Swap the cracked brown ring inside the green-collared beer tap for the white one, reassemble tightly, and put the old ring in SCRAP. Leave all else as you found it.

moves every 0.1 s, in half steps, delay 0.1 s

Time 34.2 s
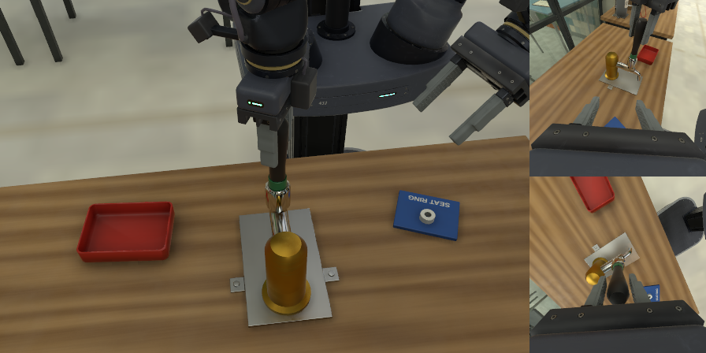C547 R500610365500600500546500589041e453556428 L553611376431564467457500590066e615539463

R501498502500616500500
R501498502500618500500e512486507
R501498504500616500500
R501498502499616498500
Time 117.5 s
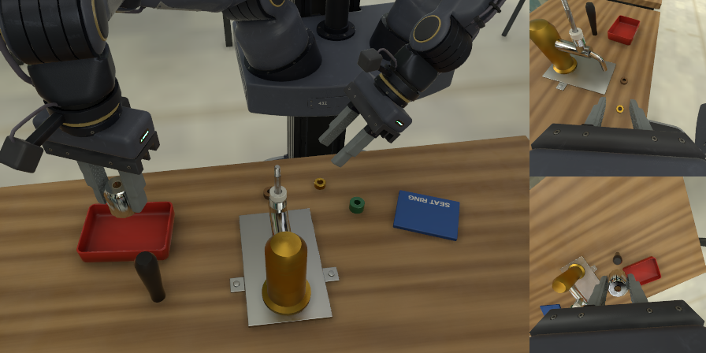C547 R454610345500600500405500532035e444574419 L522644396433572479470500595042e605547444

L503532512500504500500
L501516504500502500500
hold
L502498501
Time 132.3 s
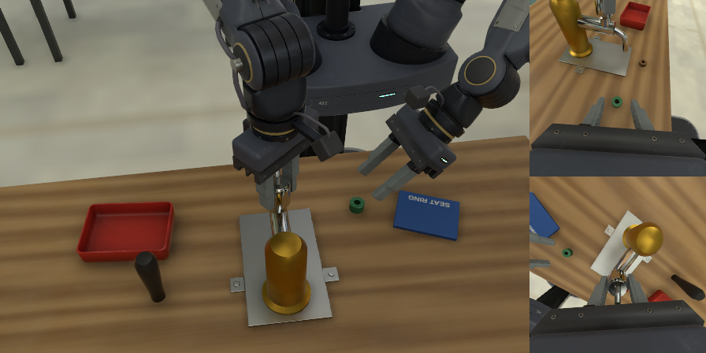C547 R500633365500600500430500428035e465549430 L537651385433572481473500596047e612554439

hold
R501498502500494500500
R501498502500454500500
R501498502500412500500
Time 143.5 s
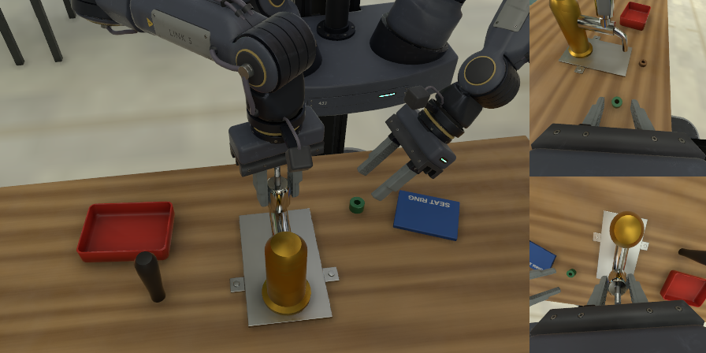C547 R500633365500600500407500465035e442579418 L537651385433572481473500596047e612554439

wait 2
R501500502500546500500e502498499
R502500501499594498500
R502500501499616498500
R502500501500616500500e508478508
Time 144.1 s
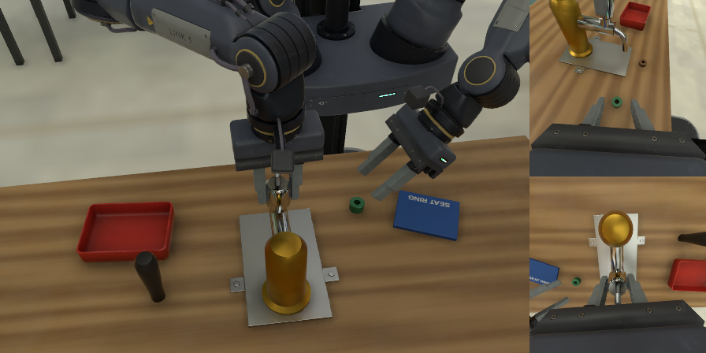C547 R500633365500600500400500496035e443578418 L537651385433572481473500596047e612554439

R502500501500616500500
R502500501499618498500e508480506
R502500501499616498500
R502500501499618498500
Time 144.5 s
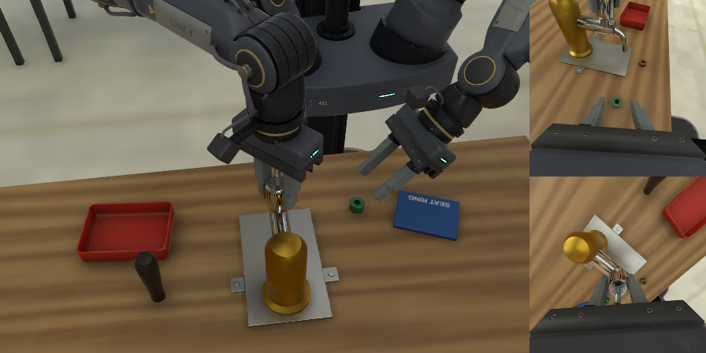C547 R500633365500600500429500570035e445572420 L537651385433572481473500596047e612554439

R502500501500618500500e512478507
R502500501500616500500
R502500501500618500500
R502500501500618500500e515480508
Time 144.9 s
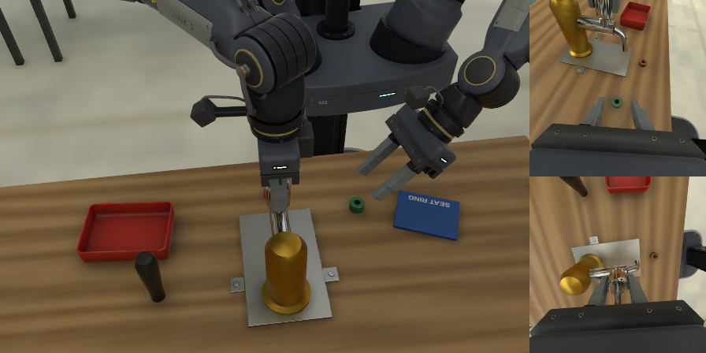C547 R500633365500600500505500600035e447567422 L537651385433572481473500596047e612554439

R502500501500618500500
R502500501500618500500
R502500501500616500500e514480506
R502500501500616500500
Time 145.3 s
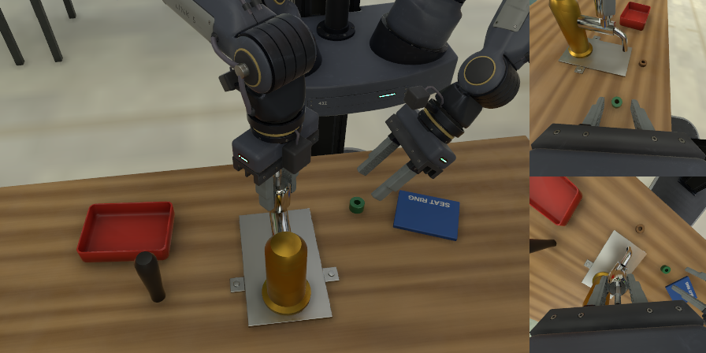C547 R500633365500600500578500563035e451562424 L537651385433572481473500596047e612554439

R502500501500614500500
R502500501500614500500e516484506
R502500501500618500500
R502500501500618500500
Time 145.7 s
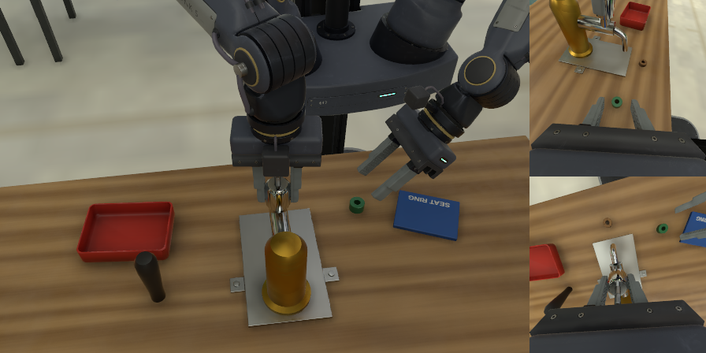C547 R500633365500600500599500486035e454558426 L537651385433572481473500596047e612554439

R502500501500618500500e518484505
R502500501500616500500
R502502501500616500500
R502502501500618500500e518486505
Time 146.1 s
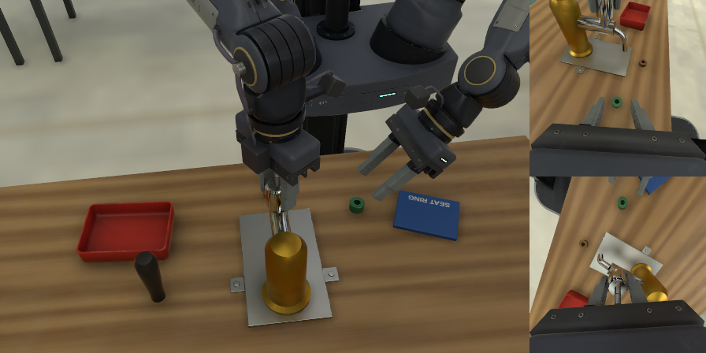C547 R500633365500600500556500417035e458554427 L537651385433572481473500596047e612554439

R502502501500618500500
R502502501500616500500
R502502501500614500500e518490505
R502502501500608500510
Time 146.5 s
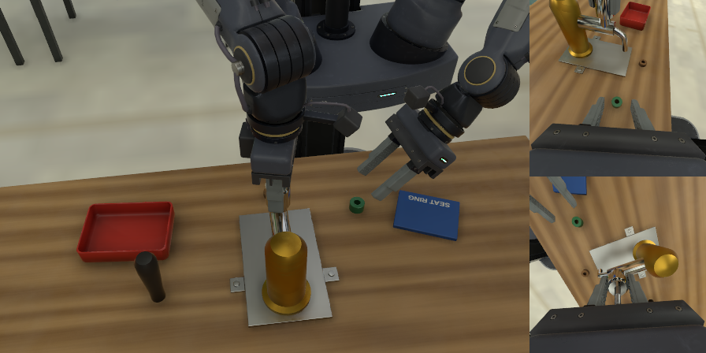C547 R500633365500600500475500403035e462550429 L537651385433572481473500596047e612554439

R501502502500570500500
R502502501500530500500
R501500502
R501498502500492500500
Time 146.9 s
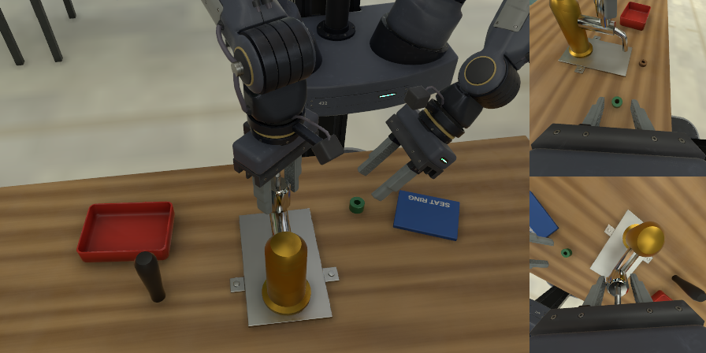C547 R500634365500600500430500428045e465549430 L537651385433572481473500596047e612554439

R499496504500452500500
R501498502500410500500e481512493
R501498502500386500500
R501500502500386500500
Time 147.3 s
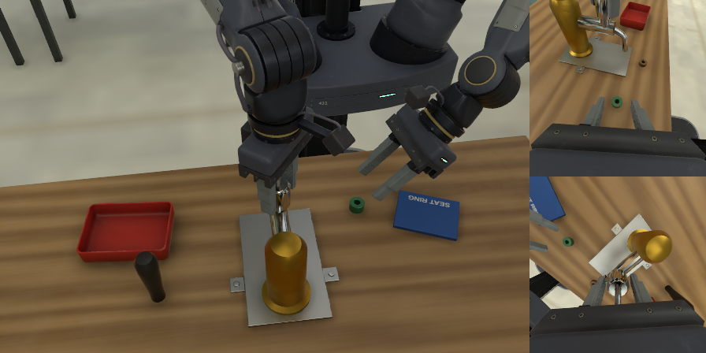C547 R500634365500600500456500410045e463550429 L537651385433572481473500596047e612554439

R501498502500384500500e479518491
R499498502500384500500
R499498502500384500500
R501498502500384500500e481520491
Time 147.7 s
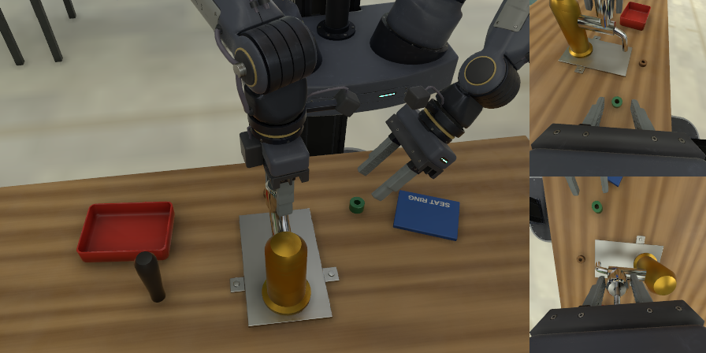C547 R500634365500600500528500404045e459553428 L537651385433572481473500596047e612554439

R502498501500384500500
R501500502500384500500
R501500502500382500500e480522489
R501498502500386500500
